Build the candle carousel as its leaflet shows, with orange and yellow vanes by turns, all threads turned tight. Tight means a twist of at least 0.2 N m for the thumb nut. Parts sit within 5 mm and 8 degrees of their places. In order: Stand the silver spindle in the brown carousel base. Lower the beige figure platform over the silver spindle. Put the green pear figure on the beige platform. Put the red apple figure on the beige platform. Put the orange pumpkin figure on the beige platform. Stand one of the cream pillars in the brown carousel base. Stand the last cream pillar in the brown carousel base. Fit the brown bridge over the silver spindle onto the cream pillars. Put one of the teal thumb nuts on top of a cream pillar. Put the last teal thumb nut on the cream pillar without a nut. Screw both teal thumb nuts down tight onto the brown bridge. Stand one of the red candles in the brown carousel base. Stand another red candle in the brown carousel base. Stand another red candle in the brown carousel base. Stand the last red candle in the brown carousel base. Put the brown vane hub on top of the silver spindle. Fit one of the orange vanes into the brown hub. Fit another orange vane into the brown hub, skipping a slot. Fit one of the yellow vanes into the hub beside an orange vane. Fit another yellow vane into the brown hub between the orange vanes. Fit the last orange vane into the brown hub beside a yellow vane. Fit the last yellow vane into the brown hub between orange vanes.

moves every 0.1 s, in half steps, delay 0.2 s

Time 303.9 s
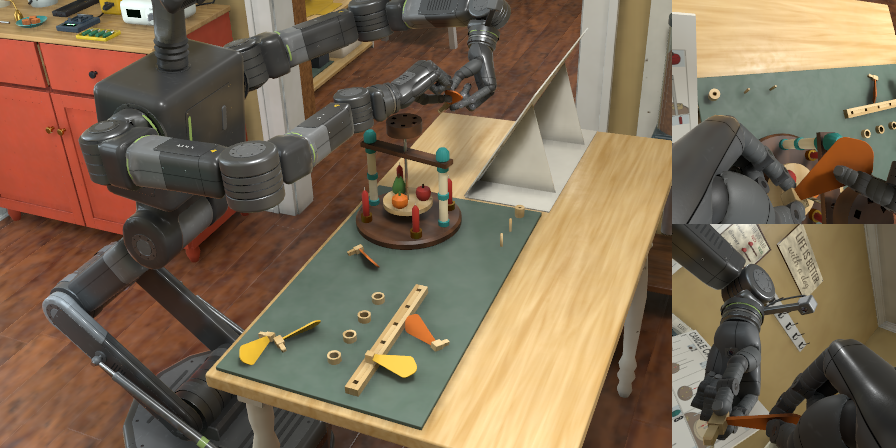C531 R542671643575558532546419538000t515539624i517551625m506545562r490543556l478542551e454661551 L545680654419542459441436549002t515467625i516443626m506457574r490460566l479461560e507658733

Rt505520492i503480491 Lt501485495i502515494m500500497r500500497l501500497
Rt502510496i501490496 Lm500500497r500500497
Rt500499500i499500500 Lm500500497r500500497l500500497
Ri500501500
Rt500499500i500501500 Lm500500497r500499497l500499498
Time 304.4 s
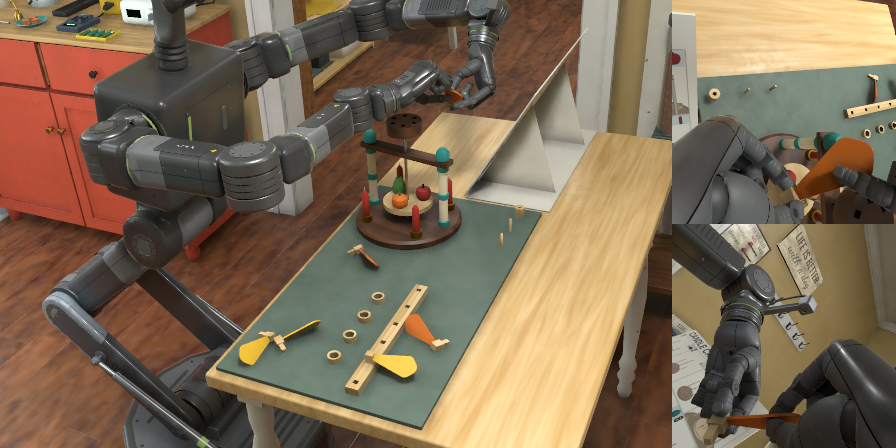C531 R542671643575558532546419538000t515539624i517552626m506545562r490543556l478542551e454661551 L545680654419542459441435549000t515465624i516444626m506456569r490460561l479461555e507658733

Rt500498500i500502500
Rt501497500i500503500 Lm500500497l500499498
Rt501493500i499510499m500500502r500499502l500499501 Lm500500497r499499498
Rt500495500i499508499m500499507r500498506l501498505
R489490496i499505500m500499505r500498504l501499504 Lm500499498r499499499l500499499
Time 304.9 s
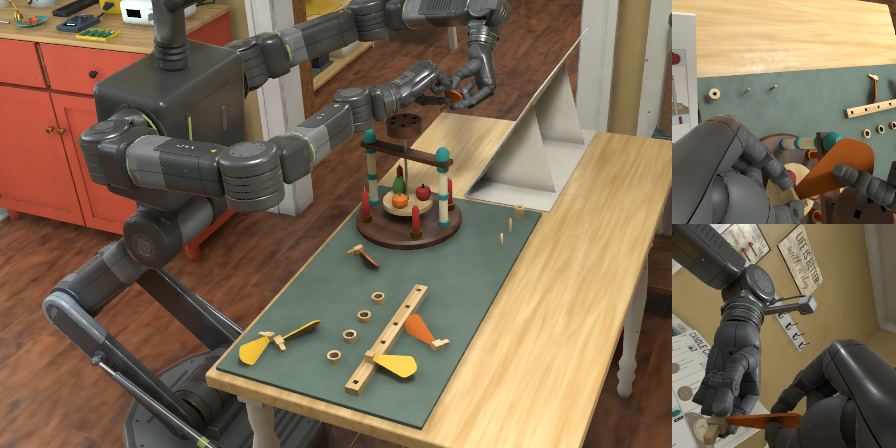C531 R542671643575558532546419538002t515534624i517557625m506545563r490543556l478541551e454661551 L545680654419542459441435549000t515465624i516444625m506456565r490459557l479460552e507658733

R474480489i499502500m500499507r500497504l501499506
R459472480t500497500i499503500m500500505r500498504
R446470473500500502500m500500505l500499504e469464468 Lt502486495r500498499l500499500
R434482461499502504500l500500502e458466455
R421504444497502506500r500501502e444478442
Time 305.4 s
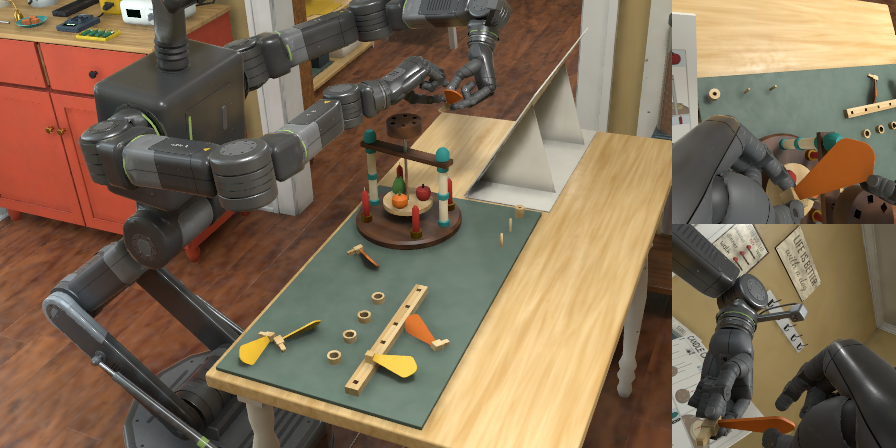C531 R535667640575558532546420538010t515529624i515565625m507543573r490539564l479539559e449656545 L545680654419542459441435549001t515465624i516444625m506455563r490458556l478459551e507657733

R419530434497504507500e437500435 L489494494501502496500
R422544430496504509500e434506441 L478482488498504487500
R425560433495504513500 L466472483497506475500
R430570438495506513500 L457464480495512462500
R436582443495506513500 L450462476493518450500
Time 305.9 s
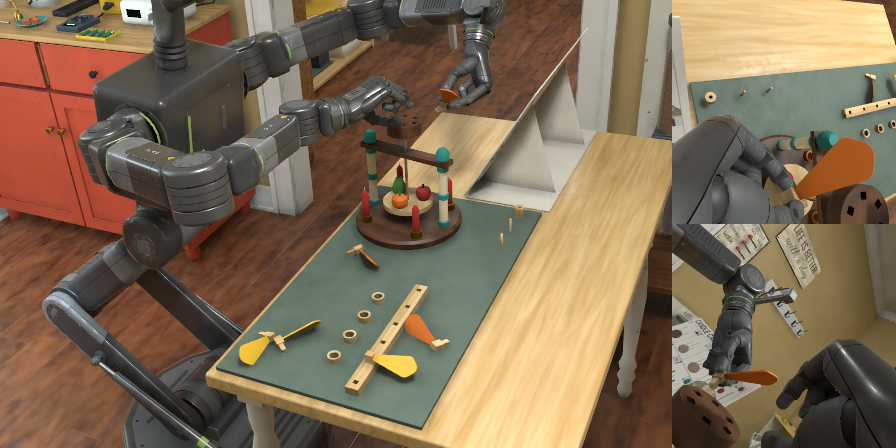C531 R514675623571564528553424538011t515528624i515565625m507543574r490540566l479539560e432655529 L542678652423549460437442551001t515465624i516444625m506455563r490457556l478458551e506656735

R441586446493506513500e444536465 L448460474494524444500
R446588451493506513500e448534472 L450462474497528442500
R450594454495508513500e452540477 L450466474499530441500e486478512
R451598456495508513500e451550480 L450470474501532443500
R455600459494506511500e448554482 L448472472503534443500
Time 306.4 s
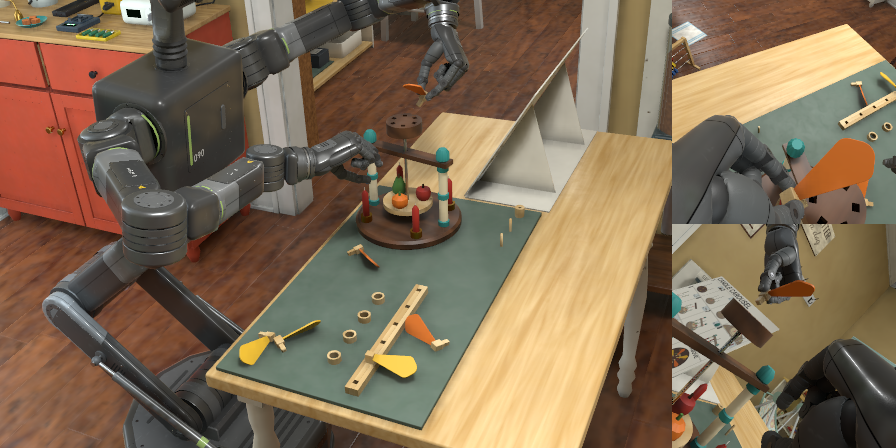C531 R500696610566572521563432538011t515528624i515565625m507543574r490540566l479539560e419664521 L531670647445578471430475566001t515465624i516444625m506455563r490457556l478458551e502653740

R464598463494504509500e454554487 L444478471506536448500
R473596468497504507500e463554493 L442482471510536449500
R488576477499504506500 L448494474513532456500
R502556490499502504500 L453510477513528464500
R506530499 L466522483509522475500
